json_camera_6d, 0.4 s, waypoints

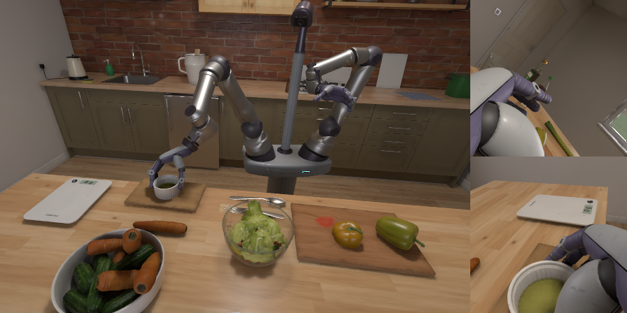R -239 99 817, -6 99 -14, -100 -5 2, 80, tips 17 4 137, 27 101 138, 6 101 138, -16 98 134. L 380 -219 906, -47 55 -69, -87 -17 45, 106, tips 17 12 136, 28 -115 137, 6 -116 138, -18 -116 134. Camera 1436, 3 -88 -48
{"right": {"position": [-0.239, 0.099, 0.817], "rotation": [-0.014, -0.142, -0.990, -0.998, -0.054, 0.022], "gripper": 0.080, "thumb": [0.017, 0.004, 0.137], "index": [0.027, 0.101, 0.138], "middle": [0.006, 0.101, 0.138], "ring": [-0.016, 0.098, 0.134]}, "left": {"position": [0.380, -0.219, 0.906], "rotation": [-0.130, -0.820, -0.557, -0.874, -0.170, 0.455], "gripper": 0.106, "thumb": [0.017, 0.012, 0.136], "index": [0.028, -0.115, 0.137], "middle": [0.006, -0.116, 0.138], "ring": [-0.018, -0.116, 0.134]}}

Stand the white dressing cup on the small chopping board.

{"right": {"position": [-0.239, 0.098, 0.817], "rotation": [-0.015, -0.143, -0.990, -0.998, -0.052, 0.023], "gripper": 0.085, "thumb": [0.016, 0.002, 0.137], "index": [0.027, 0.104, 0.138], "middle": [0.005, 0.103, 0.138], "ring": [-0.016, 0.101, 0.134]}, "left": {"position": [0.380, -0.219, 0.906], "rotation": [-0.130, -0.820, -0.557, -0.874, -0.170, 0.455], "gripper": 0.106, "thumb": [0.017, 0.012, 0.136], "index": [0.028, -0.115, 0.137], "middle": [0.006, -0.116, 0.138], "ring": [-0.018, -0.116, 0.134]}}
